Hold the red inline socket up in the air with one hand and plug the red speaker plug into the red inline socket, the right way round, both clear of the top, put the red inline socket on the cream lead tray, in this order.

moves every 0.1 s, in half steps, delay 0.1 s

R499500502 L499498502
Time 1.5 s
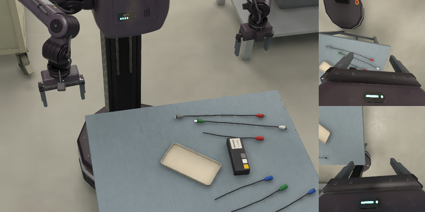C549 R432825536500600500404500470110e385743594 L597846625500600500595500530110e593758697

L499500502
L501502498499502502500
R497498503 L504508493495506506500e510520501
L504514485492510509500e517534501
L507522480489514509500e523544498
L510530472487520513500e527554496
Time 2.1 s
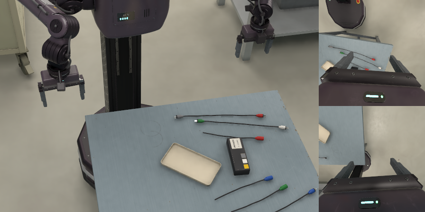C549 R432824536500600500405500470110e385743594 L598849622495600496597506524110e596765697

L508538465484526516500e527562489
L505546457484530516500e531572482
L500554450483536514500e533582470
L494560445483542511500e530580458
L489566439482546509500e528574445
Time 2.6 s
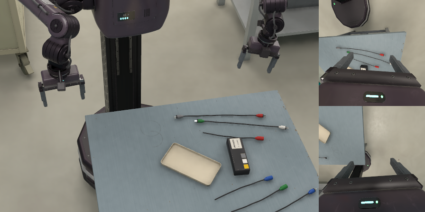C549 R432824536500600500405500470110e385743594 L600861610477596485597522493110e605784691

L483570436483550504500e524572434
Re501498498 L477570431483556501500e519566422
L475566430484562497500e514554412
L479558428485566490500e508540400
L483554433489566485500e501528396
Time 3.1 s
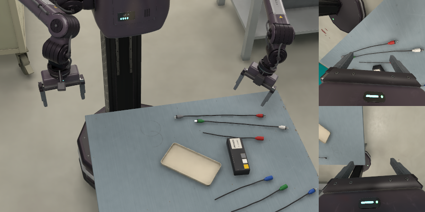C549 R432824536500600500405500470110e385743594 L596879593467593486582521447110e609798675

L489544436491564482500e494508398
L499532439491562479500e490496403
L512520442492560478500e484492411
L520510449495556475500e481486414
L524500452496550473500e479478425
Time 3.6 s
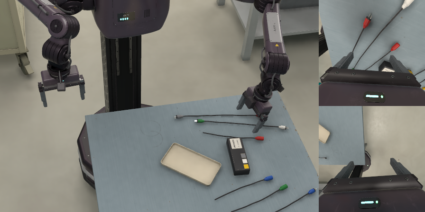C549 R432824536500600500405500470110e384743594 L595891573479598497532504405110e606799644

L528492458496544476500e480476436
L528488466500536479500e479480451
L525486474501526483500e479484459
L517488483500518487500e487488468
L509492492
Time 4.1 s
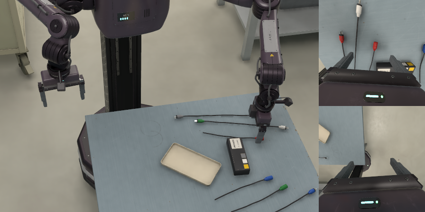C549 R432825536500600500405500470110e384743594 L603889563498600500498500400110e602794632

L501496498500502497500
hold
hold
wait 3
L499498504
L498496506
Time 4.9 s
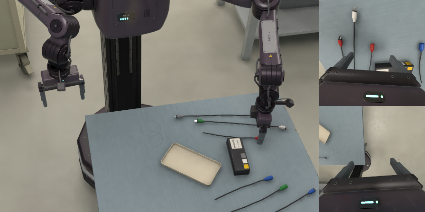C549 R432825536500600500405500470110e384743594 L603888562500600500495500400110e601793632

hold
L499498502
hold
L499500502500500500460
L500500503500500500460
L500500503500500500460
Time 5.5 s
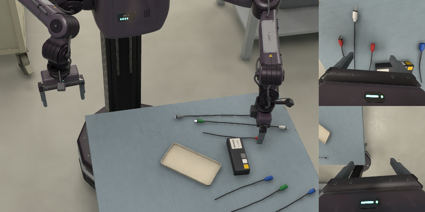C549 R432825536500600500405500470110e384743594 L603888562500600500496500400110e602793632

L503502503
L504504501
L504508501499502502460
L504510501497500500460
L507512501498500499462
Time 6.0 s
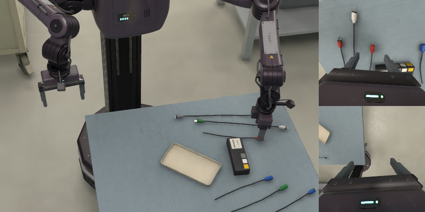C549 R432825536500600500405500470110e384743594 L604890562499600500495500400070e601794632

L507516501
L504520501
L502522501
L502524501
L500524503
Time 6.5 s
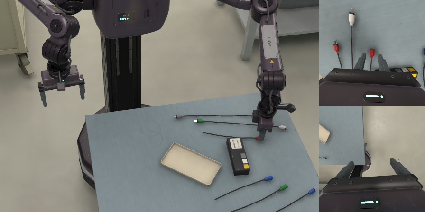C549 R432825536500600500405500470110e384743594 L606896562500600500495500400037e601797630

L500520503
L499516502
L499510502
hold
L499500502
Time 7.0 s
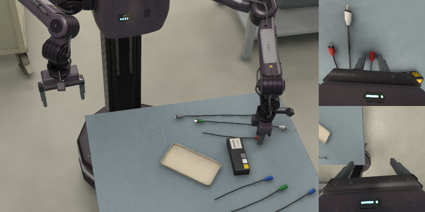C549 R432825536500600500405500470110e384743594 L606901562500600500495500400037e600799629

hold
hold
L499498502500500500464
hold
hold
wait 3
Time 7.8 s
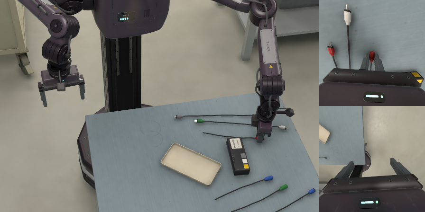C549 R432825536500600500405500470110e384743594 L606901562500600500495500400014e600799629

hold
hold
R496502502498498499460 L499480502496502502500
R493508502497496497460 L496456502490504502500
R489514501494494498460 L487424500483508504500
R487518503493494496500 L478402498479512506500
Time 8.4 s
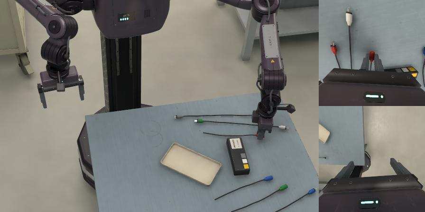C549 R431826536501600499405500468110e383744595 L606894562499600495493495400014e602797633

R486524504492492494500e479512509 L467394496479514506500
R487526503492492491460e480508515 L455396494478516505500
R489528501492492491460 L441404490479518503500
R489528504491492489466 L429412488480520502500
R492528504489494488500 L419422484483522499500
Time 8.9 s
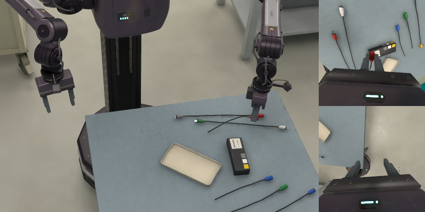C549 R428834536510599491408505460070e373751600 L592864559492596473476472407014e608789650

R493530505490496487500 L412430484484524497500e495476491
R496530507489494488500 L404444484488524495500
R499530507488494490500 L398454488492526494500
R501532508488494493500 L396466491494528492500
R502532510490494494500 L393476494495528493500
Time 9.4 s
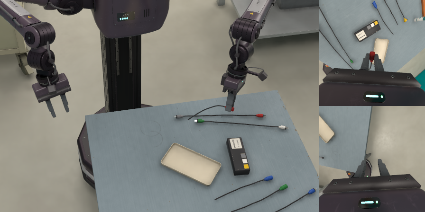C549 R427842537520596482411510455036e364762604 L568851555490593466455465418014e607784647

R507532511490492497500 L390488497498528493500
R509534511490492499500 L389500498501526493500e467482428
R513534513490490499500 L389514501504524495500e459484424
R517534514488490498500 L392522504505522497500
R523536516488490498500 L396534509508518496500
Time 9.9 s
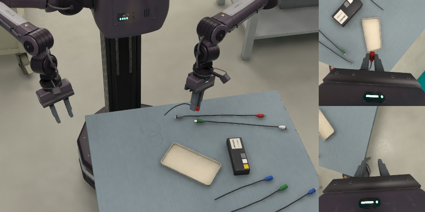C549 R430852540524594475416508447036e359775606 L537851554488594469434469431014e599780629

R526538519491490498500 L402546514509516495500
R530538520491490498500 L412560518511514493500
R536540520490488497500 L421570520512510492500
R542542522490488497500e507510482 L433580524513506490500
R546542523491490498500e516474469 L446590528515502489500
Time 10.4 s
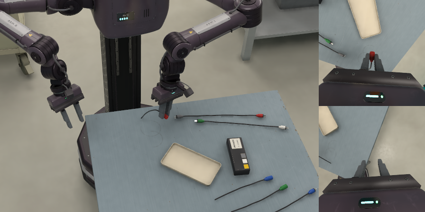C549 R440864544530590469422504437036e358784604 L510869558492598483424483437014e579785605

R555542525491488498500e531450450 L461596525516496490500
R565542526493488496500 L472600521518490494500
R565540528493488496500 L483590514515486497500
R561536527493488496500e558470431 L491576508511486499500
R549526523494490498500 L495554506508490499500
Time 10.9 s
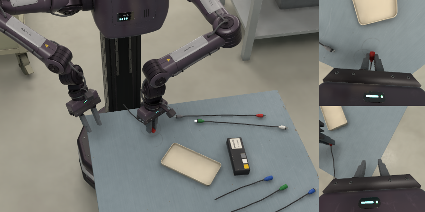C549 R455876551535587466429501429036e370772587 L503895562498600498429497429014e564799597

R534516518 L499534504506494500500
R522510514498496499500 L500516503503496500500
R514506509 L502508504
L502502504500498500500
hold
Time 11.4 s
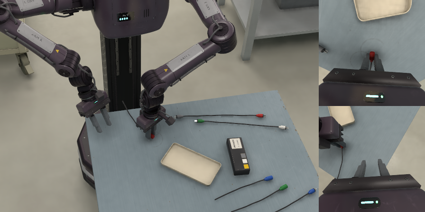C549 R461880554537587466432500427036e376771581 L502900563499600501432500427014e562802596

hold
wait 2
R502496504 L504498501
hold
hold
L500500503
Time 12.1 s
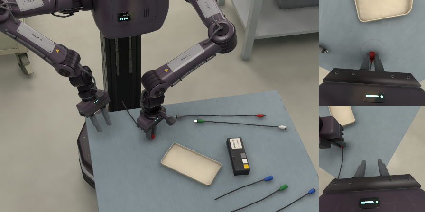C549 R461879554537587466432500427036e376771581 L503900562499600501432500426014e562802596

hold
L500498503500500500522
hold
hold
hold
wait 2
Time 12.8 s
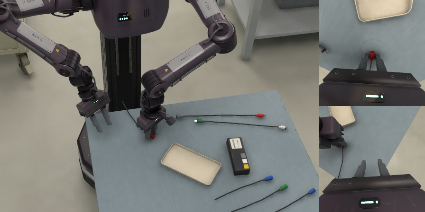C549 R461879554537587466432500427036e376771581 L503900562499600501432500426031e562802596

L502496501
L503482503497504500500
L510464503493508499500e517470504
L529442506488512498500
L549428513487512497500
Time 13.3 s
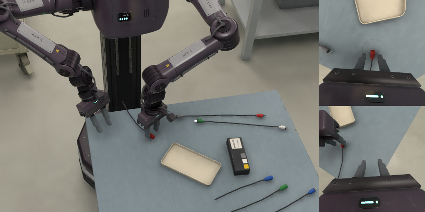C549 R461879554537587466432500427036e376771581 L506893563499600496428497431036e567796598

L571432518487506494500
L586446522488502493500e568446544
L594460524489496491500e558442546
L596470526489490491500e560462553
L599478528492486491500e561480559
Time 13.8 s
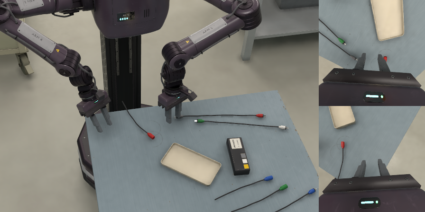C549 R461879554537587466432500427036e376771581 L529879568507598484428493431036e585783610

L602484528494482492500e558490562
L602488528495478493500e553492565
L603492529495474493500
L602498531496472492500
L602500531496470492500
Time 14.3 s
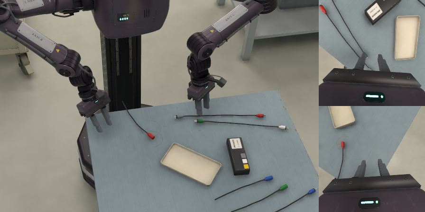C549 R461879554537587466432500427036e376771581 L554876575516597481442494418036e597781626

L601502529497468495500
L602504531497466495500
L602510531496464492500e522510558
L601514529496464492500e516506550
L598516530498466490500e510508537
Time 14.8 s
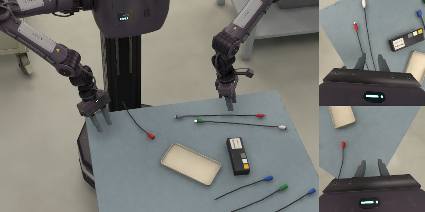C549 R461879554537587466432500427036e376771581 L585879584528595486474493404036e607785648

L595520530500468487500
L586526528504472485500
L570530525506478487500
L544526516505488488500
L519520508505496491500
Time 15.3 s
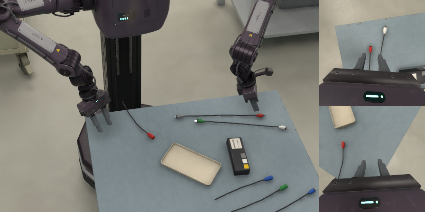C549 R461879554537587466432500427036e376771581 L605885591540592496496498400036e608787651

L505510504
hold
L499498502500500500500
hold
L499498502
R496498499
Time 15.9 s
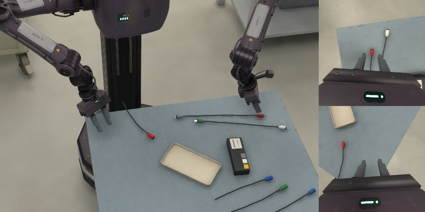C549 R461879554537587466432500427036e376771581 L607887591542591499497500400036e607788649

R485498493497504500500
R473498485496508502500
R463496479495512503500e484500516
R455494473492514504500e479502522
R445494472492518504500e471510531
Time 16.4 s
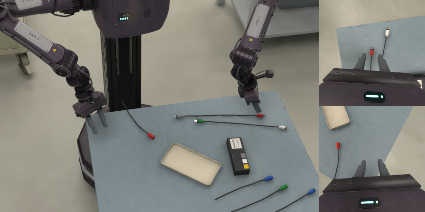C549 R455879549533586461427497432036e371772586 L607887591542591499496500400036e607788649

R439496473492522504500e466516537
R437500476493522502500e465524541
R440504481493522502500e463536544
R447506489494524500500e467546543
R457512498496522499500e471552544
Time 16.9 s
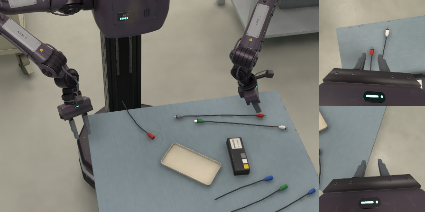C549 R441879543523584450416491446036e362779596 L607887591542591499496500400036e607788649

R475518505498520496500e477564540
R494522513500516494500e483578536
R515526520502510494500e489592532
R540526523504506493500e499602520
R562524526503500490500e512600510
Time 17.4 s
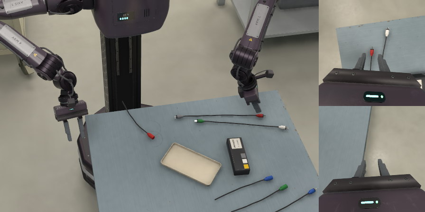C549 R437884544518583447408495461036e356796606 L607887591542591499496500400036e607788649

R581518528503494490500e523598498
R594512531502490491500e533592486
R605502533501484493500e543584473
R607496535500480494500e548572467
R607488535498478493500e552562463
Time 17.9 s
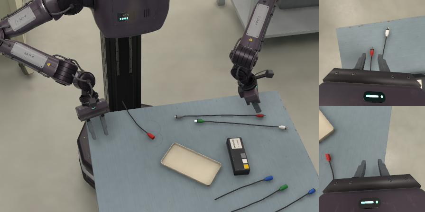C549 R463888553530582451412503453036e366825602 L607887591542591499496500400036e607788649

R601484535497476495500e553550461
R591480537494476498500e552540460
R581478537493478499500e552532460
R570480532493478499500e545524465
R557482529493480499500e538516470
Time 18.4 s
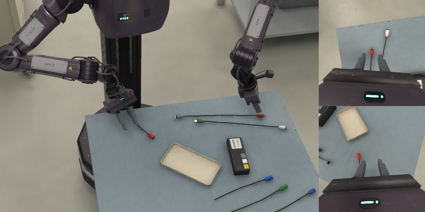C549 R487884562541579455423503436036e378835594 L607887591542591499496500400036e607788649

R542486525494486498500e529508478
R530488517496490499500e524506481
R517492511497492500500
hold
hold
